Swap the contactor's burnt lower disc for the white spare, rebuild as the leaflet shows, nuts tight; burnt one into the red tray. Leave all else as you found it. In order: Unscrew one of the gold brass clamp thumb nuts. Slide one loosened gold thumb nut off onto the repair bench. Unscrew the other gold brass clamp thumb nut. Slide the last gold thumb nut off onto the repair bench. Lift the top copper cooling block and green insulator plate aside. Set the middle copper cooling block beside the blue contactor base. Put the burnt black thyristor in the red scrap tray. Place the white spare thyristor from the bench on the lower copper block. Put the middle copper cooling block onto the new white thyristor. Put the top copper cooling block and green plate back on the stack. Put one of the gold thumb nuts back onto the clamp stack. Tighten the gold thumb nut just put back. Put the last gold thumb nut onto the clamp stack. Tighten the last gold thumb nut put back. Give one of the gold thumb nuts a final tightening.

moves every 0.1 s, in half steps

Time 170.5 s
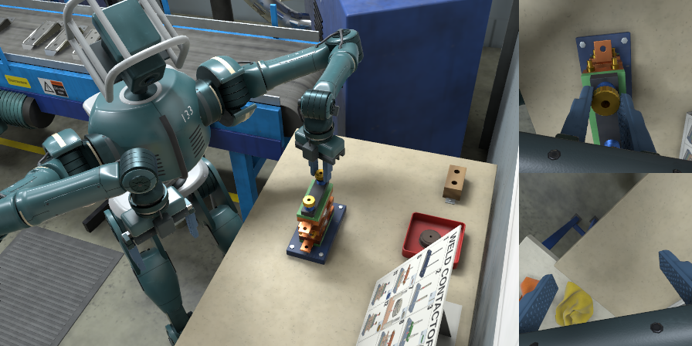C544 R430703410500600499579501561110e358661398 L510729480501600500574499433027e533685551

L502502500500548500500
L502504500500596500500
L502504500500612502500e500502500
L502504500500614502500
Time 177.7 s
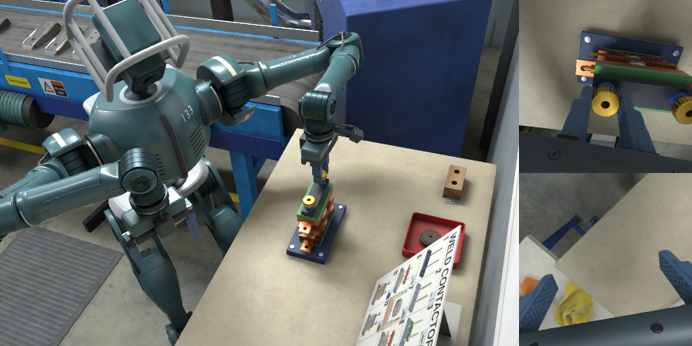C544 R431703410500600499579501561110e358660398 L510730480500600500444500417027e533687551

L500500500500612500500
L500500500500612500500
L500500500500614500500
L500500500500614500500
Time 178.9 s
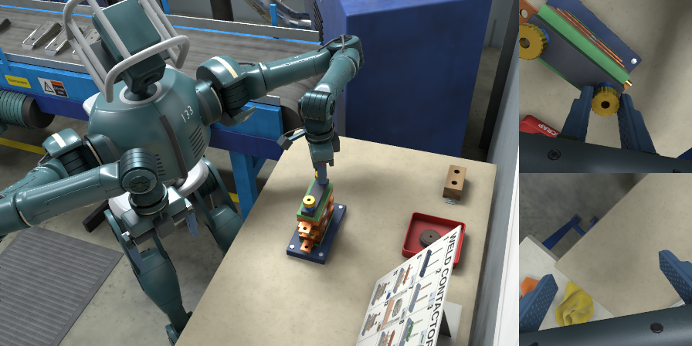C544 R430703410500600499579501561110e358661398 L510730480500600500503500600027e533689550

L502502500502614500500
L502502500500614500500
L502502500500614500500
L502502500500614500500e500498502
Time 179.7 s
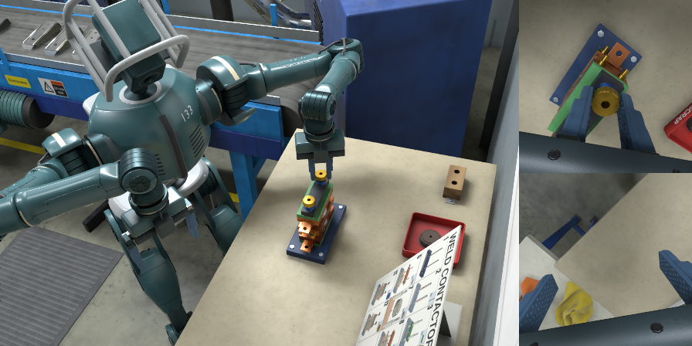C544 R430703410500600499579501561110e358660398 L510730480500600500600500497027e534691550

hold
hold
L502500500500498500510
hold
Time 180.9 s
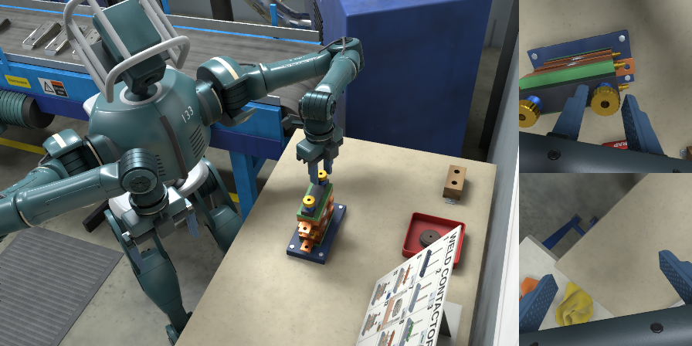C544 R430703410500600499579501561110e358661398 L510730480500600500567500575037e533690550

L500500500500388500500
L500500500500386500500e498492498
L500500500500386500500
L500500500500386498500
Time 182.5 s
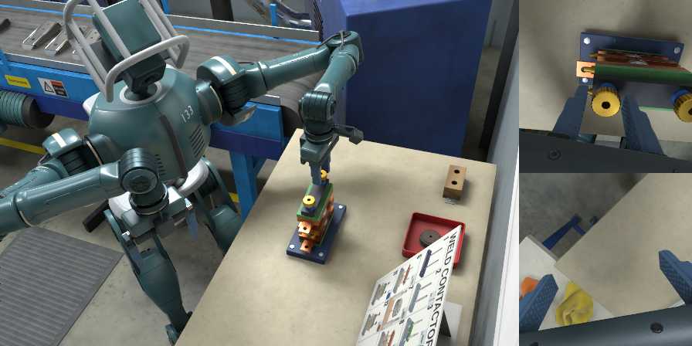C544 R430703410500600499579501561110e358660398 L510730480501600500459500409037e533686551

L500500500500386500500
L500500500500388500500
L500500500500386500500
L500500500500386500500e498490502
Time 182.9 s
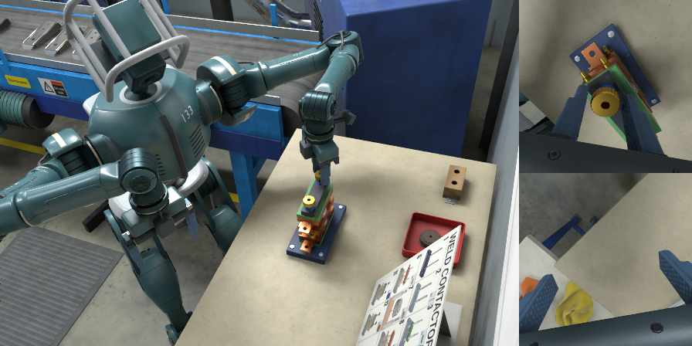C544 R430703410500600499579501561110e358660398 L510730480500600500543500410037e533686551

L500500500500394500463
L500500500500436500500
L500500500500478500500
L500500500
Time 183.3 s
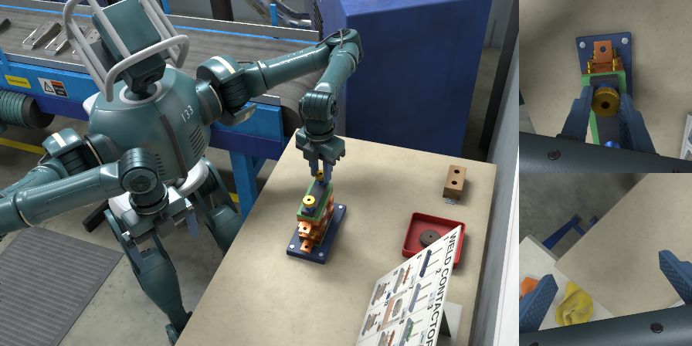C544 R430703410500600499579501561110e358660398 L510730480500600500575500433027e533685551

L500500500500508500500
L500500500500548500500
L500500500500590500500
L500500500500610500500
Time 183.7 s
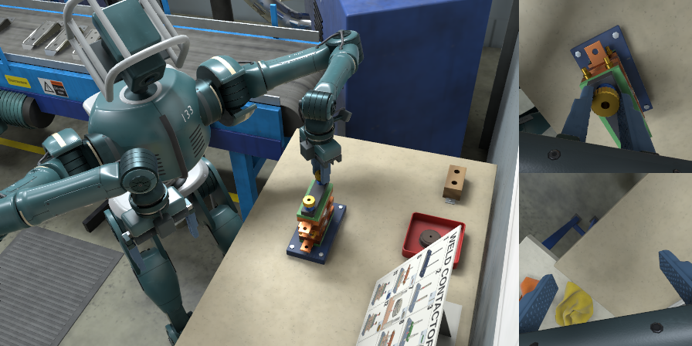C544 R431703410500600499579501561110e358660398 L510730480500600500537500407027e533686551

L500500500500612500500e500500498
L500500500500614500500
L500500500500614500500
L500500500500614500500
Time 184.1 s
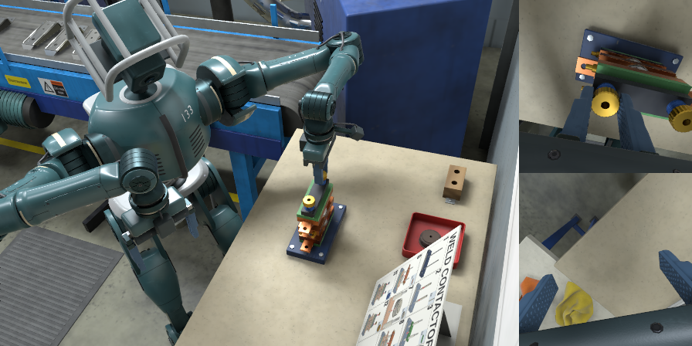C544 R430703410500600499579501561110e358660398 L510730480501600500454500411027e533687551

L500500500500612500500
L500500500500614500500e500502500
L500500502500614502500
L500500502500612502500
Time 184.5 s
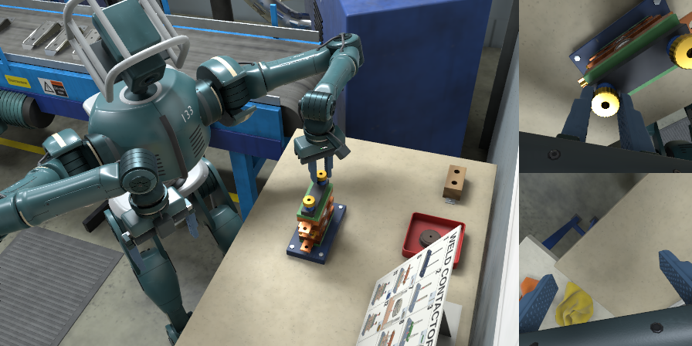C544 R430703410500600499579501561110e358661398 L510730479500600500403500477027e533688551

L500500502500614500500e500502500
L500500502500614500500
L502500502500614500500
L502500502500614500500
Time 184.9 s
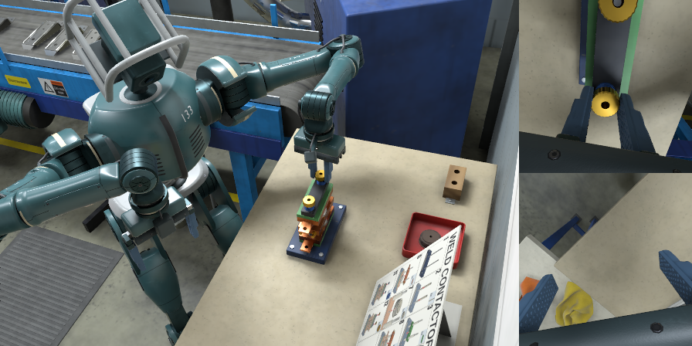C544 R430703410500600499579501561110e358660398 L510730479501600500419501559027e533689550

L502500502502614500500e500500498
L502500502502614500500
L502500500500612502500
L502500500500612502500
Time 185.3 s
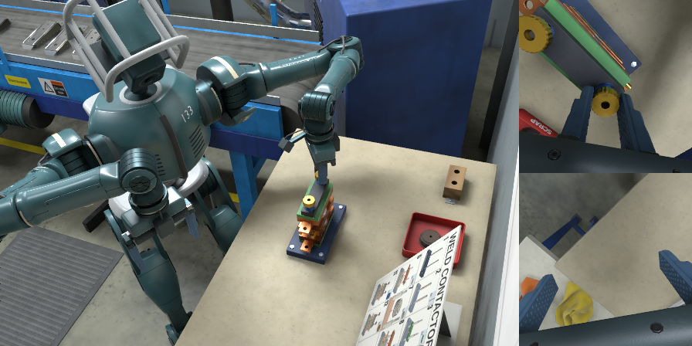C544 R430703410500600499579501561110e358661398 L510730480500600499493501600027e533690550

L502500500502612500500e502500502
L502500500502612500500
L502500500500614500500
L502500500500614500500
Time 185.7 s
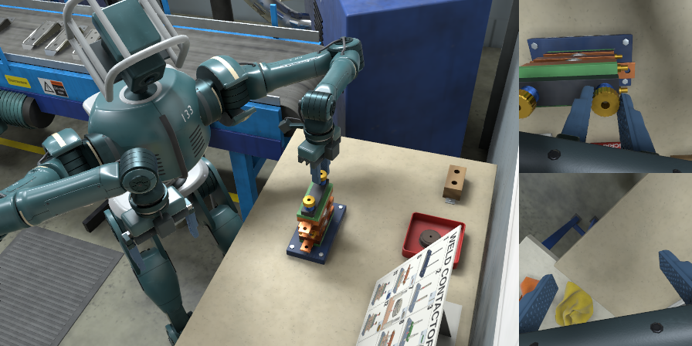C544 R430703410500600499579501561110e358660398 L510730480500600500571500571027e533690550

L502500500500614500500e500498502
L502500500500614500500
L502500500500604500500
L502500500500564500500
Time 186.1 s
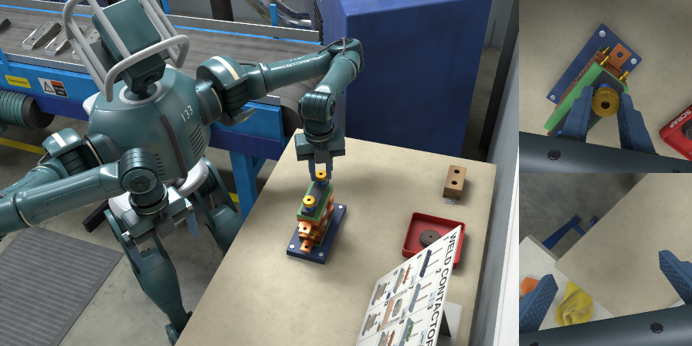C544 R430703410500600499579501561110e358660398 L510730480500600500600500500027e534691550

L502500500500524500500
hold
hold
L502500500500500500510
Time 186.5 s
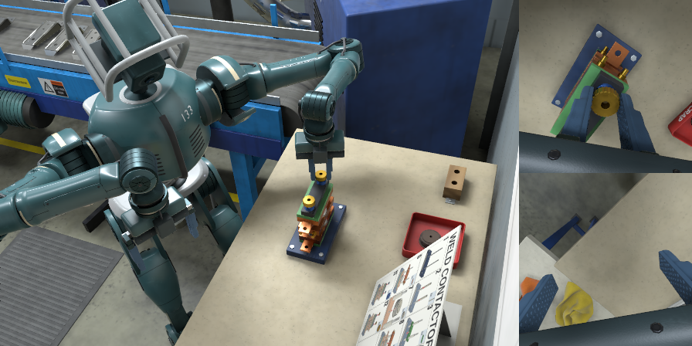C544 R430703410500600499579501561110e358660398 L510730480500600500600500495027e534691550

hold
L500500500500498500500
hold
L498500500500492500500
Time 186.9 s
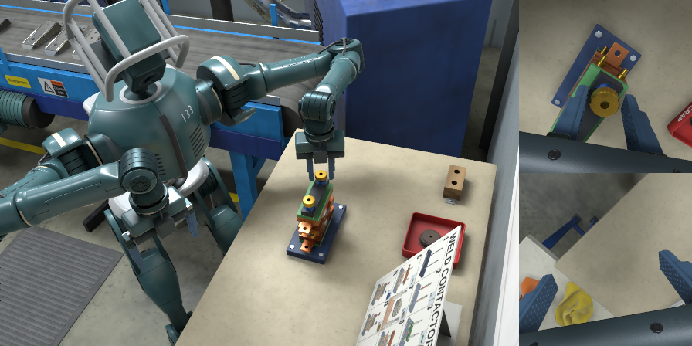C544 R430703410500600499579501561110e358660398 L510730480501600500600499496037e534691550

L500500500500452500500
L500500500500410500500
L500502500500390500500
L500502500500386500500e498492500
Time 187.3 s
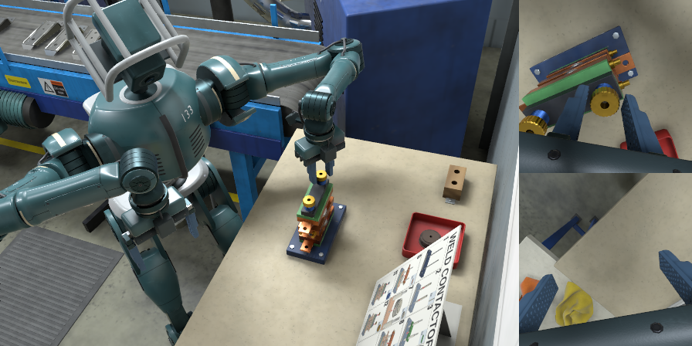C544 R430703410500600499579501561110e358660398 L510730480500600500581500559037e534691550

L500500500500386500500
L500498500500388500500
L500498500500386500500
L500500500500388498500e500494502
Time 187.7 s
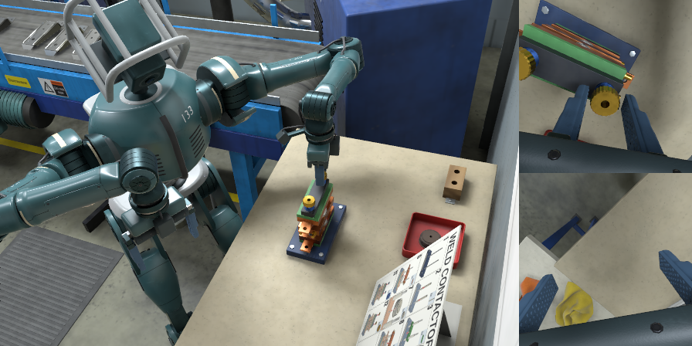C544 R430703410500600499579501561110e358661398 L510730480500600500508500600037e533690550

L500500500500388498500
L500500500500388500500
L500500500500386500500
L500500500500386500500e498490500
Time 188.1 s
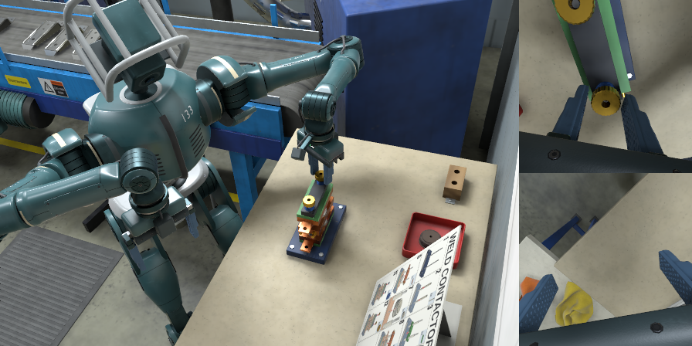C544 R431703410500600499579501561110e358660398 L510730480500600500430500571037e533689550

L500500500500386500500
L500500500500386498500
L500500500500386498500
L500500500500388500500
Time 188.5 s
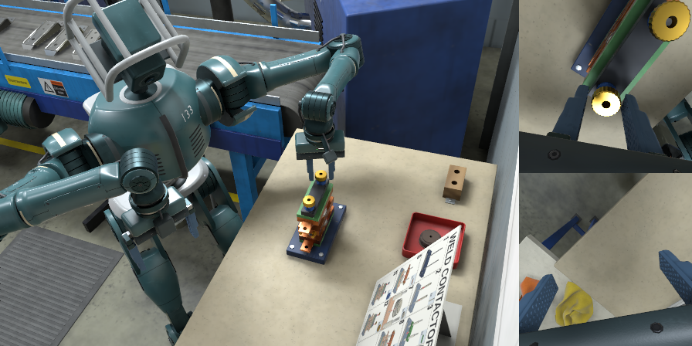C544 R431703410500600499579501561110e358660398 L510730480500600500400500493037e533688550

L500500500498386500500e498494506
L500500500500388498500
L500500500500388498500
L500500498500386500500
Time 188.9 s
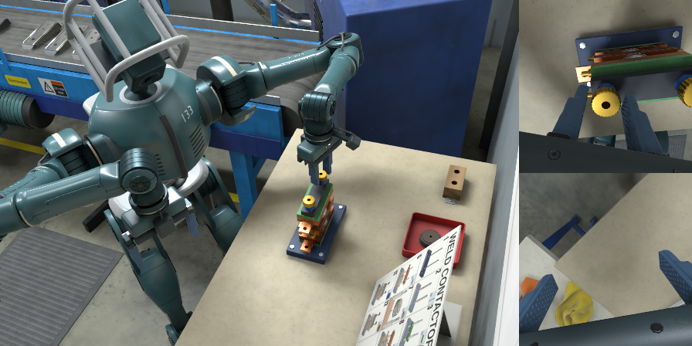C544 R430703410500600499579501561110e358660398 L510730480501600500440500420037e533687551

L500500500500386500500e498490500
L500500500500388500500
L500500500500386500500
L500500500500386500500
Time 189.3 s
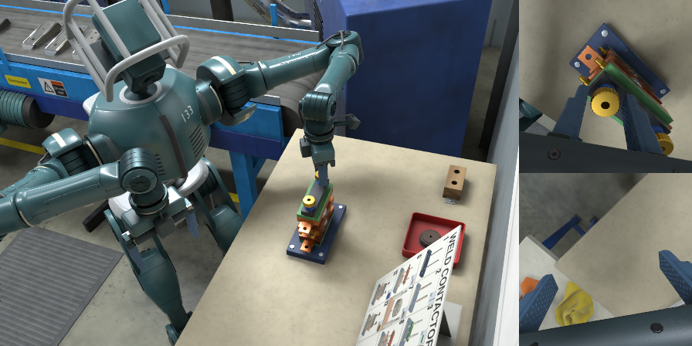C544 R430703410500600499579501561110e358660398 L510730480500600500523500403037e533686551

L500500500500388500500
L500500500500396500463e498492500
L500500500500436500500
L500500500500478500500
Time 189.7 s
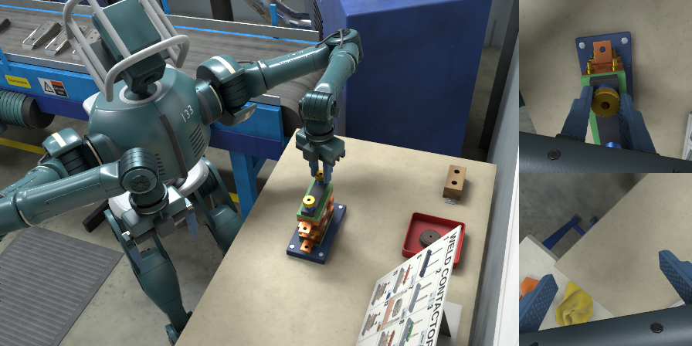C544 R430703410500600499579501561110e358660398 L510730480500600500574500433027e533685552

hold
L500500500500508500500
L500500500500548500500
L500500500500590500500
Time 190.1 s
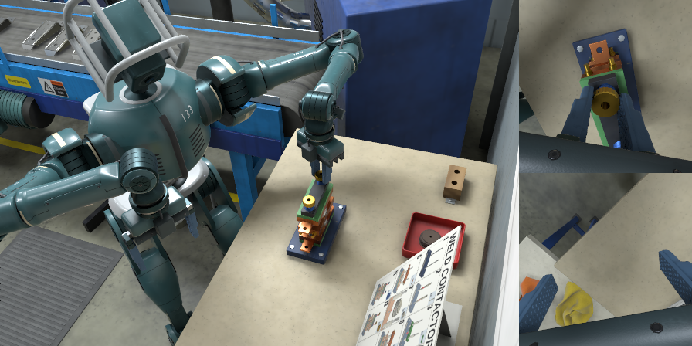C544 R431703410500600499579501561110e358660398 L510730480500600500556500417027e533685551

L500500500500610500500
L500500500500614500500
L500500500500614500500e500500500
L500500500500612500500
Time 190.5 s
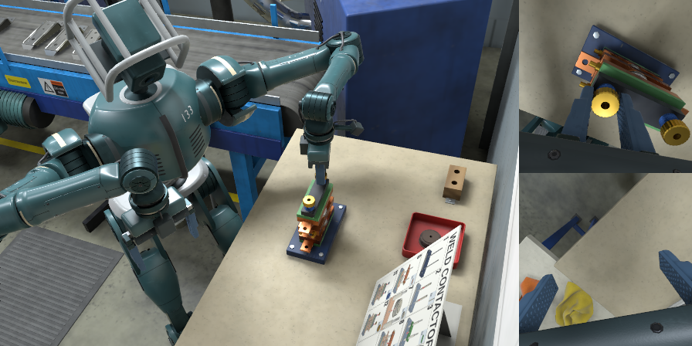C544 R430703410500600499579501561110e358660398 L510730480500600500474500404027e533687551

L500500500500614500500
L500500500500614500500
L500500500500614500500e500500500
L500500502500612500500
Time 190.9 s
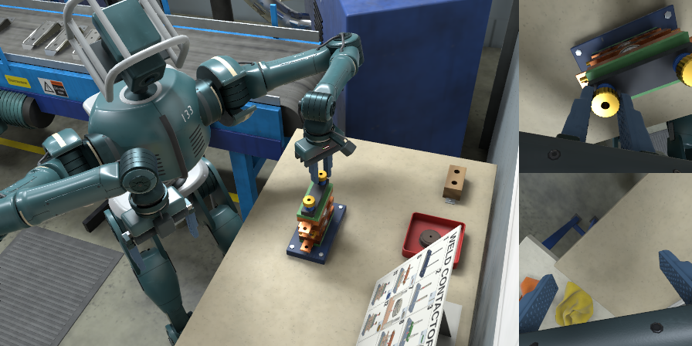C544 R430703410500600499579501561110e358660398 L510730479501600500410501457027e533687551

L500500502500614500500
L500500502500614502500
L500500502502612502500
L502500502502614500500e500498500
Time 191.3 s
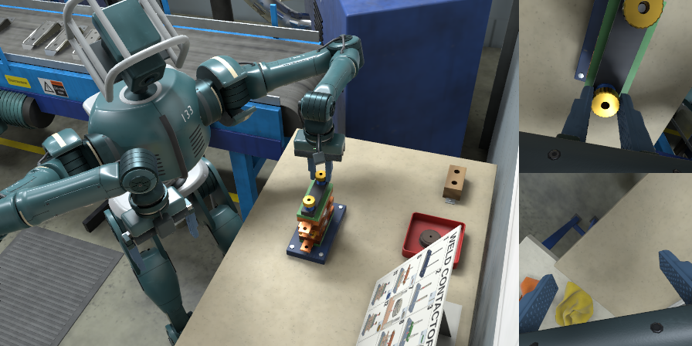C544 R430703410500600499579501561110e358660398 L510730479501600500409501541027e533689550

L502500502500614500500
L502500502500612502500
L502500502502614500500
L502500502502614500500
